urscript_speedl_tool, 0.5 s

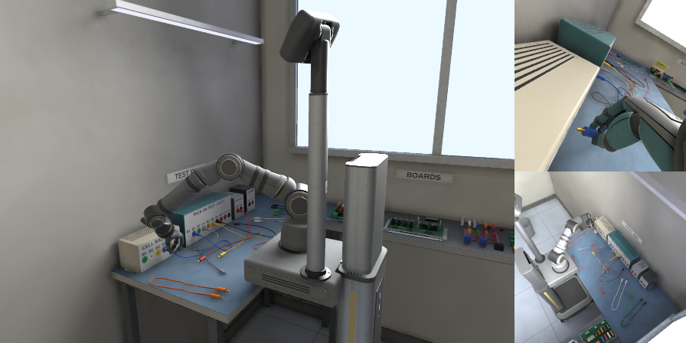R -343 574 1189, -24 96 16, 68 5 74, 4, tips 6 32 104, 19 46 106, 3 52 106. Base. Camera 625, 0 22 98, 100 2 0

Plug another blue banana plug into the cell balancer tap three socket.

speedl(in_tool([-0.013, 0.004, -0.004, 0.00, 0.00, 0.00]), a=5)
rq_move(255)
set_thumb([0.000, 0.000, 0.000])
set_index([0.000, 0.000, 0.000])
set_middle([0.000, 0.000, 0.000])
set_base([0.000, 0.000, 0.000])
